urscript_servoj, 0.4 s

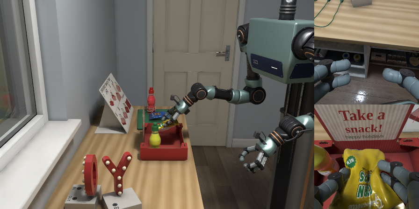R joints -15 -4 117 -14 -58 104, 493 -263 887, 69 -17 -71, -24 -97 0, 44, tips 0 -35 146, 12 25 146, -12 27 147. L joints -49 5 132 11 -34 77, 332 222 878, 75 -12 -65, -19 -98 -4, 44, tips 0 31 129, 12 -30 130, -12 -30 131. Torso joints 783. Base. Camera 949 1136 1485, -27 -91 -32, -96 28 1
servoj([-0.2564, -0.0685, 2.0408, -0.2434, -1.0148, 1.8126]) # right
rq_move(166) # right
set_thumb([0.000, -0.035, 0.146]) # right
set_index([0.012, 0.025, 0.146]) # right
set_middle([-0.012, 0.027, 0.147]) # right
servoj([-0.8588, 0.0931, 2.3061, 0.1952, -0.5934, 1.3463]) # left
rq_move(166) # left
set_thumb([0.000, 0.031, 0.129]) # left
set_index([0.012, -0.030, 0.130]) # left
set_middle([-0.012, -0.030, 0.131]) # left
set_torso([0.783])
set_base([0.000, 0.000, 0.0000])

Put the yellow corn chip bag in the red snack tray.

servoj([-0.2045, -0.1273, 1.9871, -0.2221, -0.9977, 1.6991]) # right
rq_move(171) # right
set_thumb([0.000, -0.033, 0.146]) # right
set_middle([-0.012, 0.024, 0.147]) # right
servoj([-0.8597, 0.0945, 2.3061, 0.1966, -0.5921, 1.3464]) # left
set_thumb([0.000, 0.031, 0.130]) # left
set_index([0.012, -0.029, 0.131]) # left
set_base([0.000, 0.000, 0.0004])
